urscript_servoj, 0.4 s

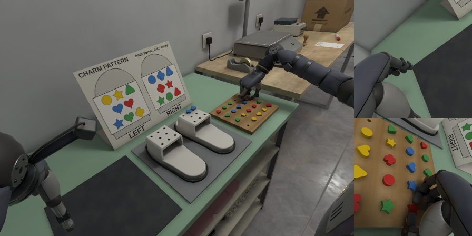R joints 42 58 -21 75 95 -90 -63, 534 -420 12, 1 2 -100, 39 92 3, 8, tips 17 30 106, 18 62 108, 6 44 70, -10 40 62, -21 39 56. L joints 94 80 -71 119 78 -82 40, 482 356 175, 0 0 -100, -100 -2 0, 96, tips 15 12 123, 21 -103 125, 4 -106 126, -13 -107 121, -28 -104 102. Torso joints 597. Camera 158 303 491, 64 -50 -58, -67 -74 -10
servoj([0.7344, 1.0127, -0.3722, 1.3169, 1.6635, -1.5730, -1.1051]) # right
rq_move(233) # right
set_thumb([0.017, 0.030, 0.106]) # right
set_index([0.018, 0.062, 0.108]) # right
set_middle([0.006, 0.044, 0.070]) # right
set_ring([-0.010, 0.040, 0.062]) # right
set_little([-0.021, 0.039, 0.056]) # right
servoj([1.6420, 1.3915, -1.2320, 2.0717, 1.3690, -1.4250, 0.6926]) # left
rq_move(0) # left
set_thumb([0.015, 0.012, 0.123]) # left
set_index([0.021, -0.103, 0.125]) # left
set_middle([0.004, -0.106, 0.126]) # left
set_ring([-0.013, -0.107, 0.121]) # left
set_little([-0.028, -0.104, 0.102]) # left
set_torso([0.597])

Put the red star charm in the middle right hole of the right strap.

servoj([0.7564, 1.0154, -0.3715, 1.3248, 1.6653, -1.5915, -1.0856]) # right
rq_move(255) # right
set_thumb([0.017, 0.033, 0.105]) # right
set_index([0.018, 0.058, 0.106]) # right
set_middle([0.006, 0.044, 0.066]) # right
set_ring([-0.010, 0.041, 0.059]) # right
set_little([-0.021, 0.040, 0.054]) # right
set_index([0.021, -0.105, 0.125]) # left
set_middle([0.004, -0.107, 0.126]) # left
